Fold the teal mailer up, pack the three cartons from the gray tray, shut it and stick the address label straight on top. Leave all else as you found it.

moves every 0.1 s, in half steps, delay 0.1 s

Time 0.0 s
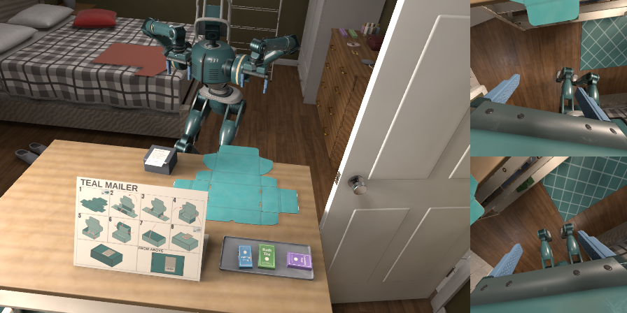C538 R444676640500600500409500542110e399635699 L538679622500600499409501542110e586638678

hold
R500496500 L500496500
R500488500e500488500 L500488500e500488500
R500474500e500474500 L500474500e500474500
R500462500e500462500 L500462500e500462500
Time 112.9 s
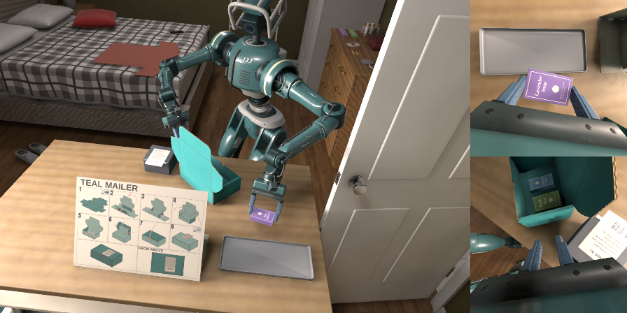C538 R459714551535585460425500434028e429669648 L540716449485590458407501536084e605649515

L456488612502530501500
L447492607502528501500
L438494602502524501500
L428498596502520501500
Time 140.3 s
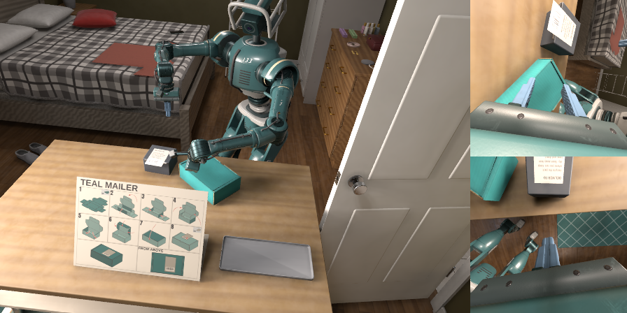C538 R435694581501600497400501499000e423647658 L467705505472572564510436576053e547664508

R482492521506510502500 L484496492508488501500
hold
R500500500
L503500499500500500500
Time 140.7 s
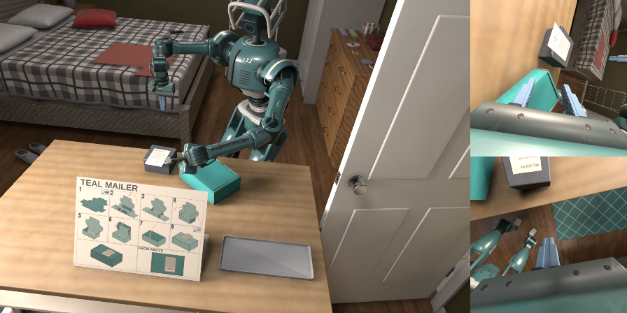C538 R432693585500600500400500506000e423647659 L464704504467568566504432573053e546664508

hold
hold
hold
R501500503
L499500502
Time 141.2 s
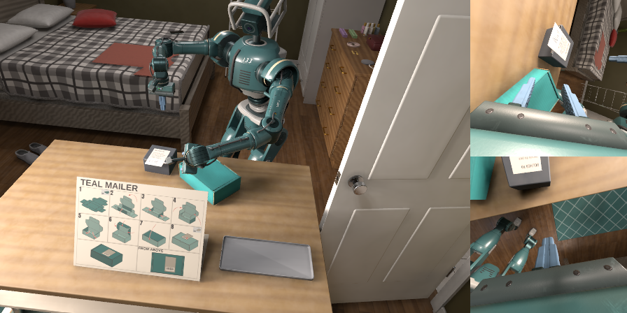C538 R432693585500600500400500506000e423647659 L464704504467568566504431573053e546664508

hold
hold
hold
B503499495
B510495482
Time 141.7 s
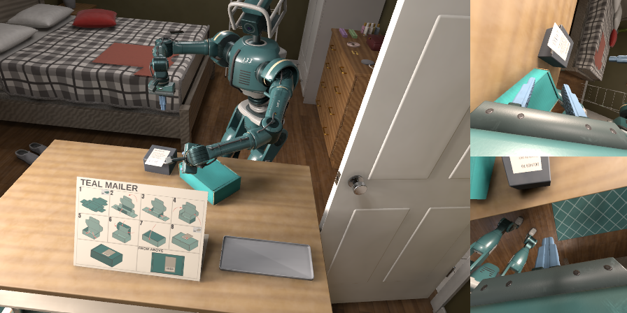C538 R432692585500600500400500506000e423647659 L464704504467568566504432573053e546664508

B518490466
B521487459
B518489466
B509495483
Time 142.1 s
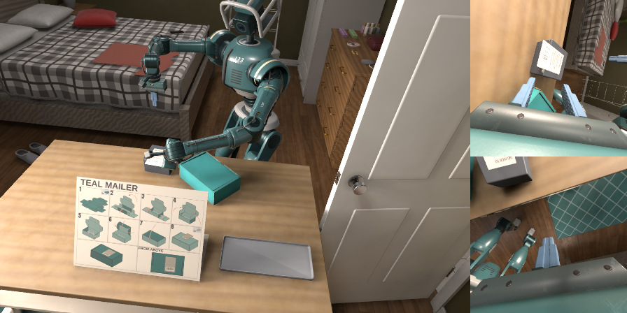C538 R417693597500600500401500516000e417647671 L441704513474568569512431572053e523664508

hold
hold
hold
hold
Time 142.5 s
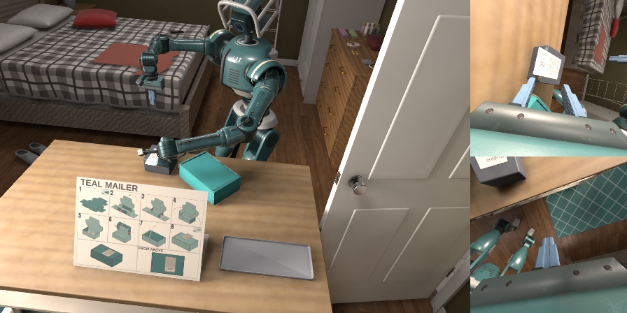C538 R418692597500600500401500517000e417647672 L441704513474568569512432572053e522664508

hold
hold
L494508504
L484520509
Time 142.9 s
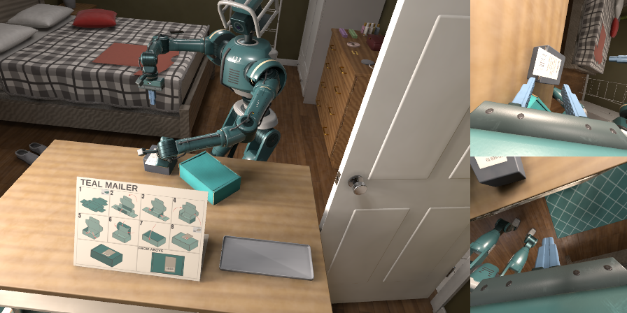C538 R418692597500600500401500517000e417647672 L441704513474568569512432572053e523664508

L471538516500502500500
L461552523
L457558528499502502500
L459556528
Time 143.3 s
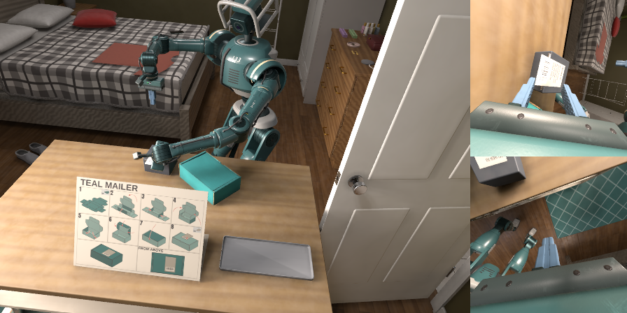C538 R417693597500600500401500517000e417647672 L434713517475568569513431572053e516667511

L474538533
L490520537
L501504528500500500500
L503498516
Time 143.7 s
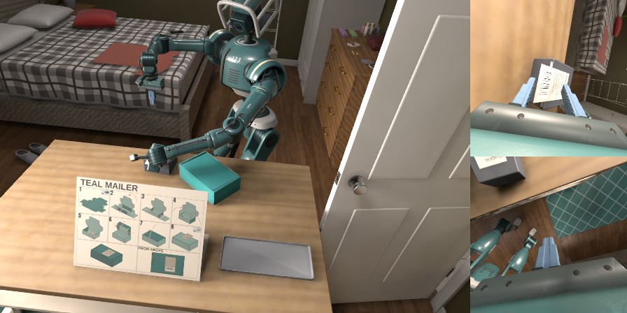C538 R418692597500600500401500517000e417647672 L430719524475568569514432572053e512672515

L502498507
L501498504
hold
hold
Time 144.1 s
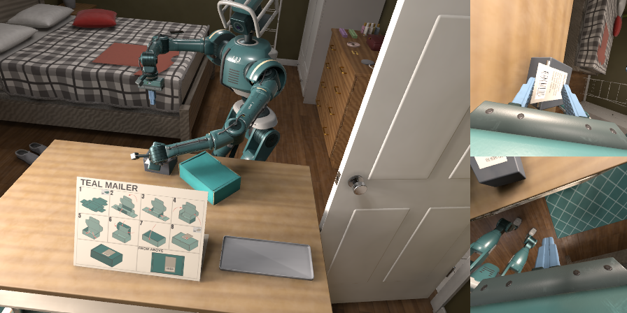C538 R417693597500600500401500517000e417647672 L430719525475568569514432572053e513672514

L499500502500500500460
L499500502500500500460
L501502504500502500460
L501502509501502498461
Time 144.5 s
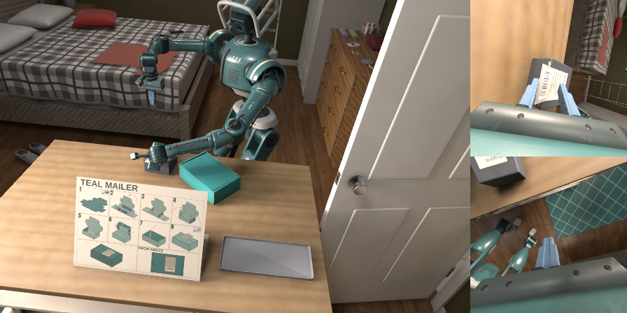C538 R417693597500600500401500517000e417647672 L429719524474568569514432572034e513672514

hold
hold
hold
hold
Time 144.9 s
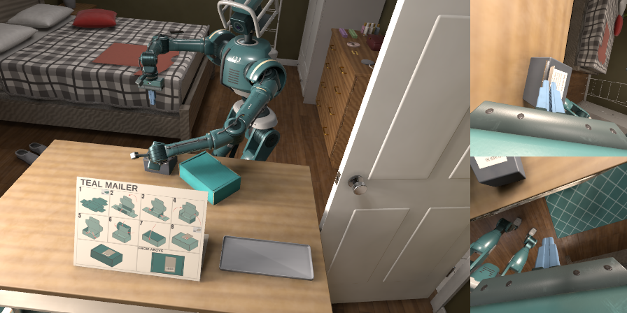C538 R417693597500600500401500517000e417647672 L430719525475568569514432572000e513672515

hold
hold
hold
L501494503
L501484504
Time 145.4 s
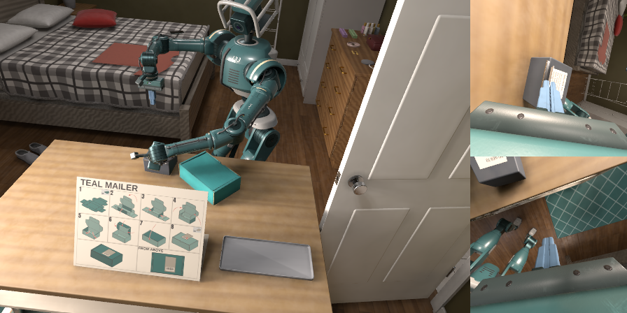C538 R417693597500600500401500517000e417647672 L430719525475568569514432572000e513672515

L503470509
L502458513e515482486
L502446513e516476484
L502438513e513474486
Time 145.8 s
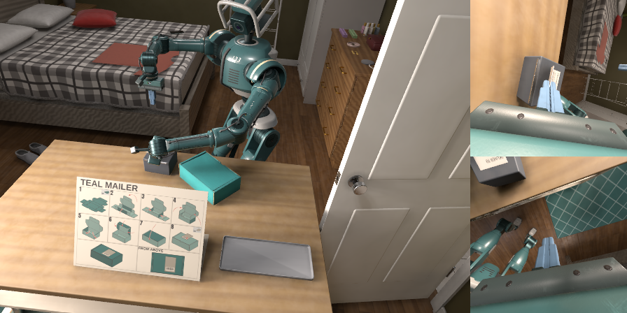C538 R417693597500600500401500517000e417647672 L430712527475568569514432572000e515670513

L502428511502500501500e511472487
L502424507
L501440504
L499460502
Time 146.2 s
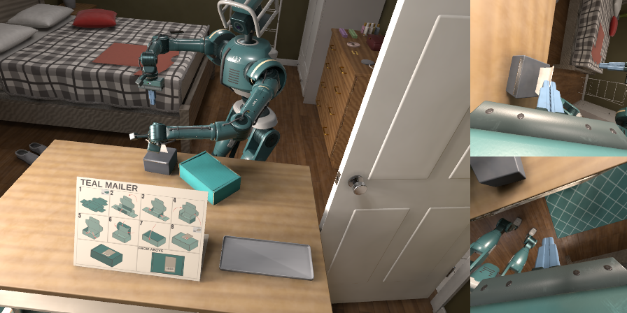C538 R418692597500600500401500517000e417647672 L431697529475568569514432572000e517664510

L499482502
L500494500
hold
hold
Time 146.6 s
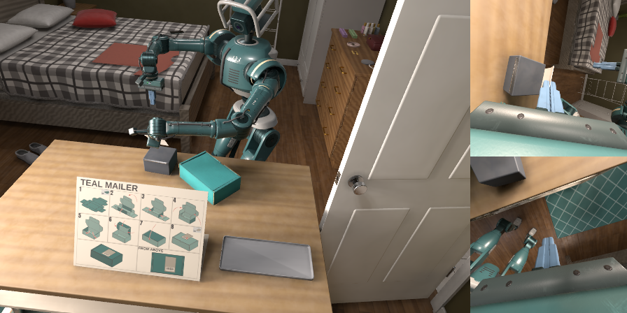C538 R417693597500600500401500517000e417647672 L431694529475568569514432572000e517662509

R497500503498500499500 L496500511500490500500
R495502509496500499500 L490500522500478500500
R490504518492500497500 L483500539498460499500
R485506525487500496500 L476498551498446499500
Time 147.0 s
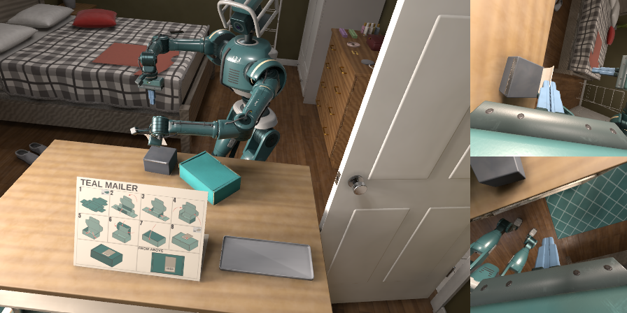C538 R417693598500600498401501517000e416647673 L429694532468568566506432573000e520663508

R478506533483500494500 L473498561500438500500
R476508538481500494500 L474498559502436501500e530484487
R475508538481500494500 L477498556502440501500
R478508535483500494500 L480496552502444501500
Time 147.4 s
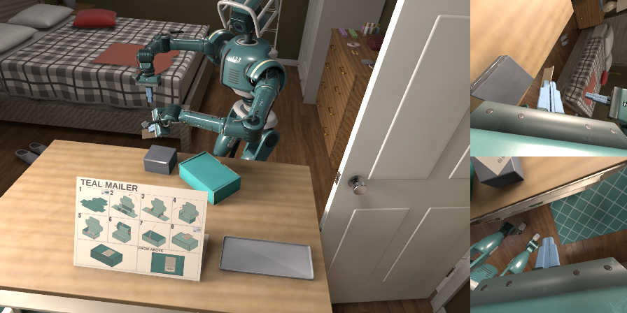C538 R412694605504599486402507516000e417650685 L424694544443568545474432569000e528662505

R479506531484500497500 L481498551501446498500e479496506
R483506526487500496500 L481498551501446498500e463526517
R486504523489500496500 L481500551500442500500e448546529
R490504516492500497500 L481500551500438500500
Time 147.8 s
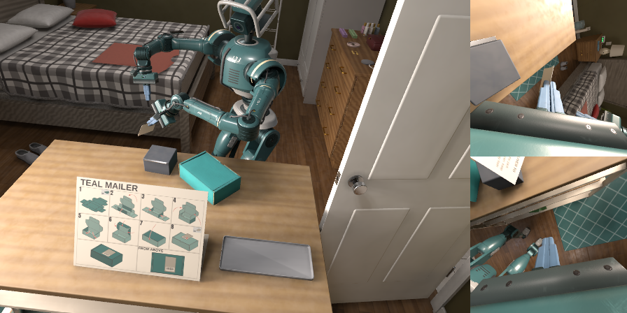C538 R408696611508597475402512515000e419653697 L420693555430568521450433554000e525661506

R492502510494500498500 L478496552500436500500
L481496551500434500500
L484496547499440502500
L490498537499456502500
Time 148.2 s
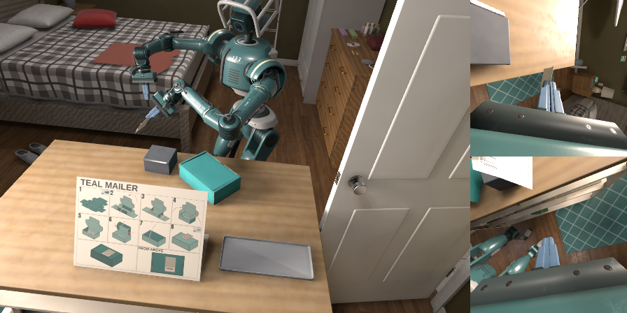C538 R407696613509596472402514515000e420654701 L416693566428568488431432526000e508668516

L495500521500472500500
L499500508
L500500500500496500500
hold
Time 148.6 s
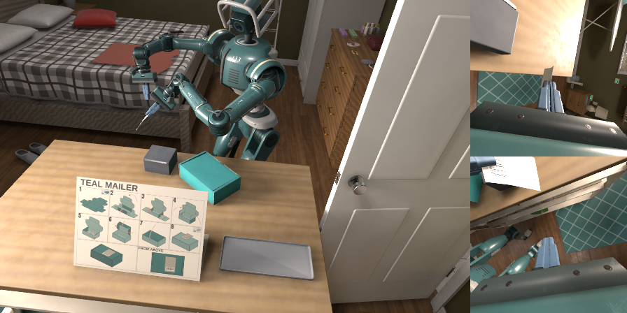C538 R407696613509596472402514515000e420654701 L415693570431568475428432514000e498670525

L500500500
B500500501
B500498507
B501496517
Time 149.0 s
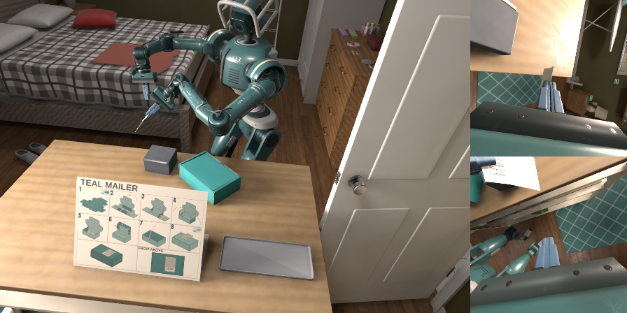C538 R407696613509596472402514515000e420654701 L415692570431568475428432514000e498670525

B501494528
B502492538
B502489547
B502487555
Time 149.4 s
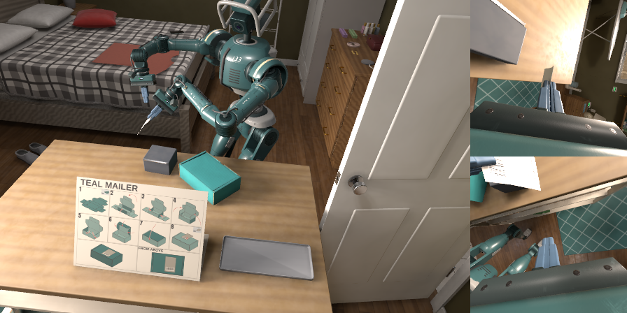C538 R408696604512596473401514506000e414654694 L419692562433568469427432507000e504670525

B503485562
B504484569
B504483575
B504482579
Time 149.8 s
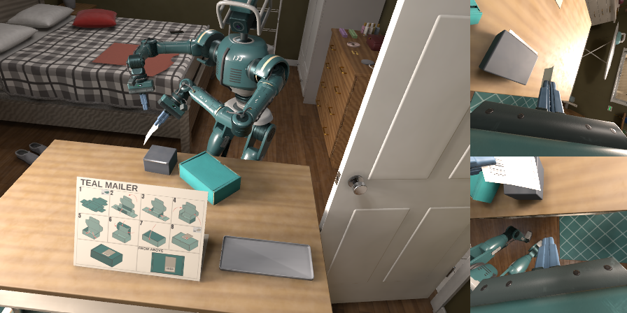C538 R411696586516596476402514487000e401654677 L430692547440568457427432494000e520670526

B504482582
B504481583
B504481583
B505481582
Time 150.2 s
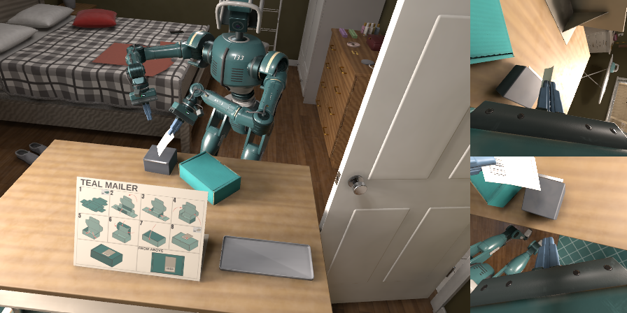C538 R421696564522596480408514464000e389654650 L449692531452568444431432477000e541670532

B505482580
B504483576
B503484572
B503485565
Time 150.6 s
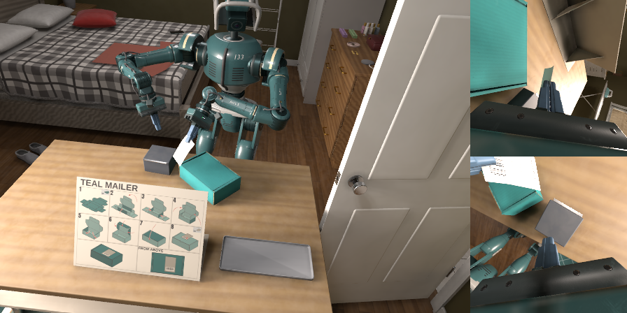C538 R435696546526596486418514444000e384654622 L469693520466568435438432461000e559670542

B503487558
B503488550
B502490541
B501493532
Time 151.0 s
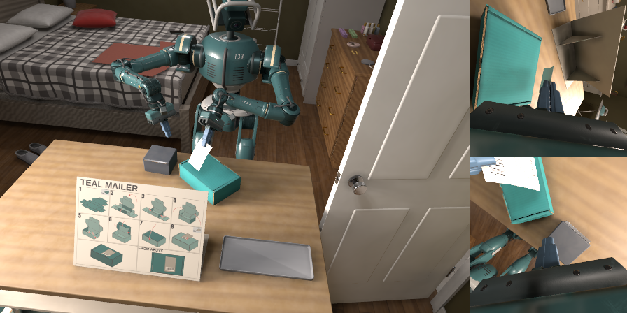C538 R447696535528596490428514431000e385654601 L485693515477568430445432452000e571670552

B501496522
B500498511
hold
hold
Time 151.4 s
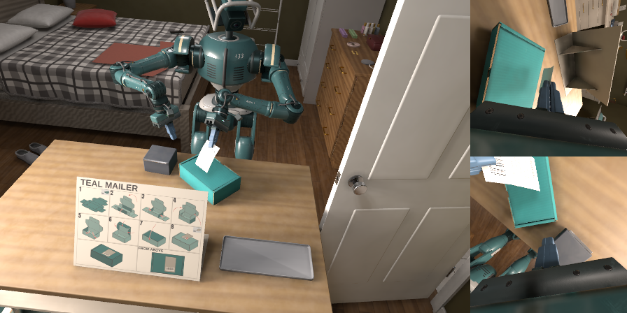C538 R451696532528596492432514428000e386654592 L491693514481568429448432449000e575670557

hold
hold
L499510496
L498520493500502500500
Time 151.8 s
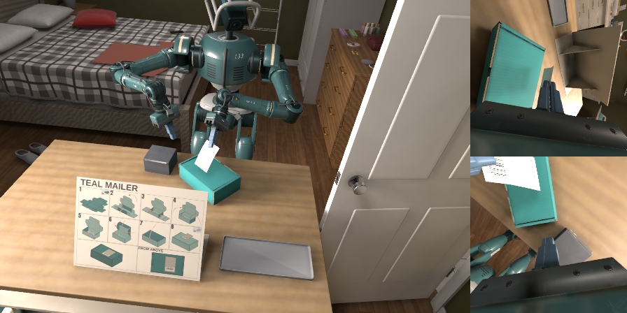C538 R451696532528596492432514428000e386654592 L491693514481568429448432449000e575670557

L498538489
R503502499 L499552489500502500500
R511506491501500503500 L509554503
R525514481505500504500 L521548518e527518513
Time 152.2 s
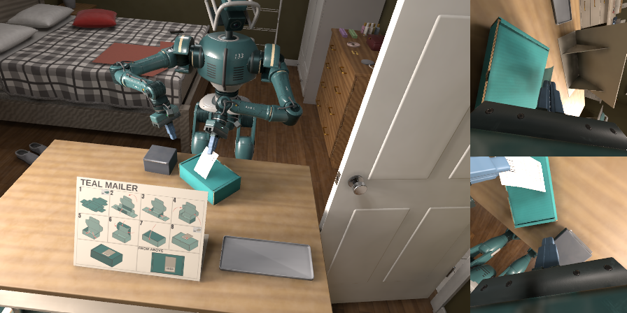C538 R452697532528596492432513428000e387654591 L491702513480568429447432450000e576676559

R546522465508502507500 L526546523
R563532452511502512500 L523548520
R572538444513502513500 L516546516
R574538445513502513500 L509540510
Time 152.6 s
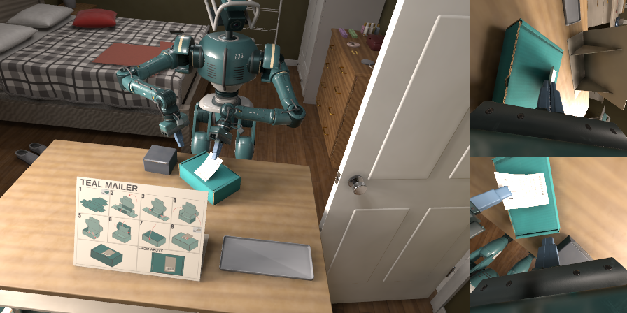C538 R462702524522598498431514429000e396655582 L495711517480568429447432450000e580679562

R572536444511502512500 L505532504
R571538446511500512500 L504526501
R565552450509500511500 L500518500
R555566462508502509500 L499512502
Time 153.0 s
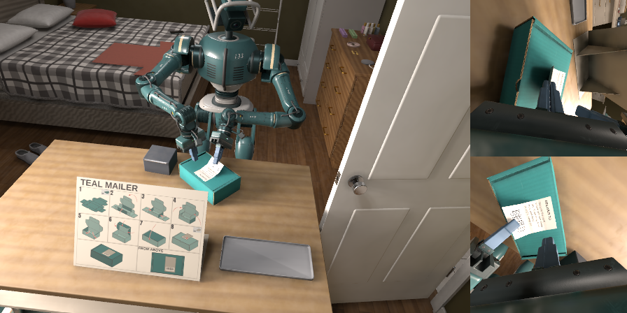C538 R479711511512599508429514431000e426657567 L496718517480568429447432450000e582683564

R534572480504502506500 L499506502
R513568494e532524500 L500502500
R501548498
R498526499
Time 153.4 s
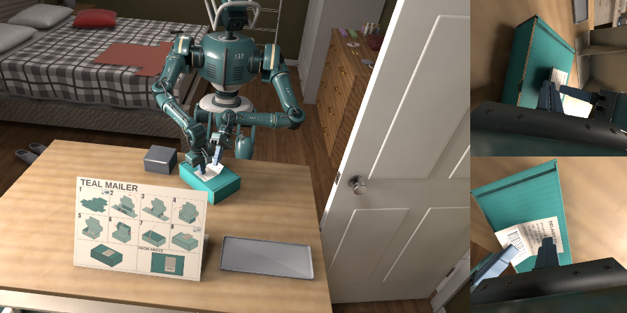C538 R483723509510599510428514432000e436662566 L496719518480568429447432450000e582683565

R500522500
hold
hold
L500498500500500500514
L501494503
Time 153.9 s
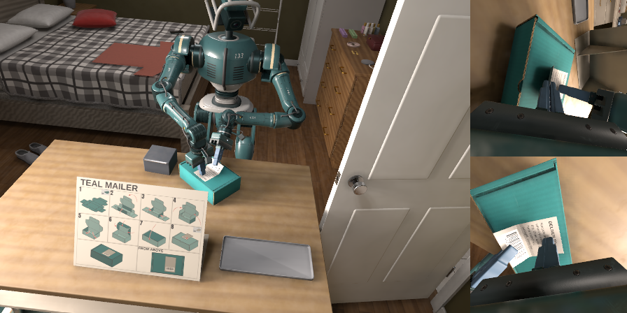C538 R483723509510599509428513432000e436662566 L496719518480568429447432450001e582683565

L504486508e506488496
R498522499 L509478518
L518476521
L527474515502504501500
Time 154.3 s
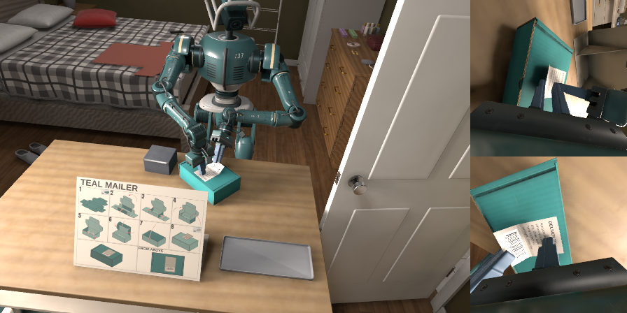C538 R483723509510599509428513432000e436662566 L497716520480567429447431450014e583682564

L546472488502514501500
R498520499 L567472459500524500500
R498508499 L577472441500528500500e595446530
R503494503 L577472440500528500500e586444533
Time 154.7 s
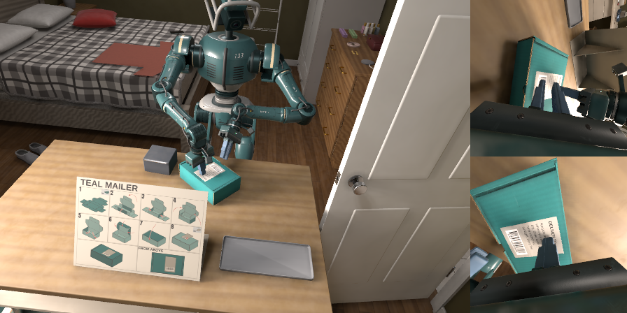C538 R483723509510599509428513432000e436662566 L506710519473568431443432455014e595677567

R524484523497500503500 L574472443500526500500e571444533
R545480543494500506500 L570474450500524500500
R537502536494500506500 L555478462500520500500
R516528516 L536486474499514502500
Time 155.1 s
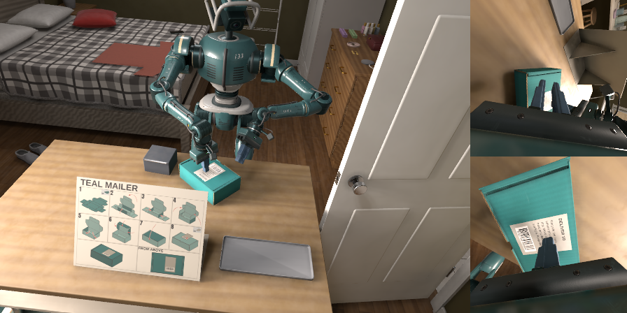C538 R489720515507600507428509432000e434661566 L523704506460568438434432468014e613664575

R503534503 L515494486
R500520500
R500520500
R500516500
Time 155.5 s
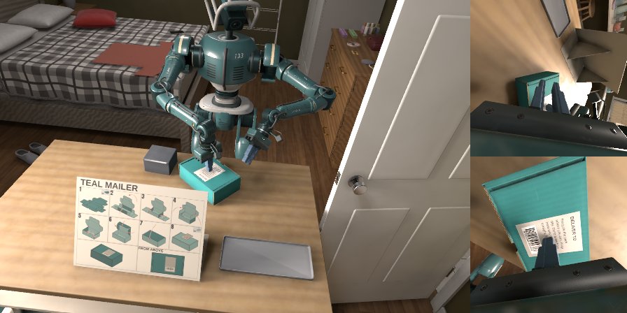C538 R490723516506600505427508432000e435662566 L526702504457567440433431471014e614663576

R500504500
R505488504
R527480526497500503500
R547482543492500506500
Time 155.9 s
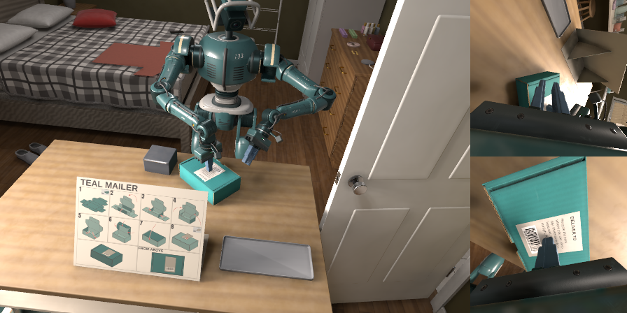C538 R490723516506600506427508432000e434662566 L526702504457568440433432471014e614663576

R538508536e509498497
R516530514499500502500
R499532502
R498520499500500500500
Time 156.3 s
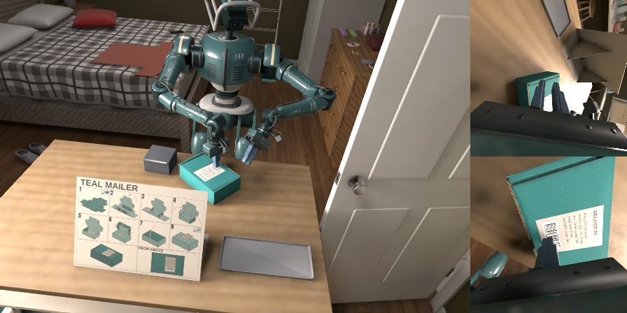C538 R497724522502600503427504431000e436662566 L526702504457568440433431471014e614663576

R498520499
hold
hold
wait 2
L499502496
